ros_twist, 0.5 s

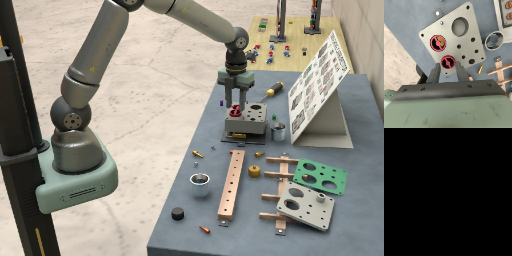R 554 -75 110, 0 1 -100, 50 -87 -1, 37. Base. Camera -150 -1234 746, 37 80 -47, 90 -44 -4

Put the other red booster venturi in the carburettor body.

twist: {linear: {x: 0.000, y: 0.000, z: 0.000}, angular: {x: 0.00, y: 0.00, z: 0.00}}
gripper: {position: 0.000}
cmd_vel: {linear: {x: 0.000, y: 0.000}, angular: {z: 0.000}}
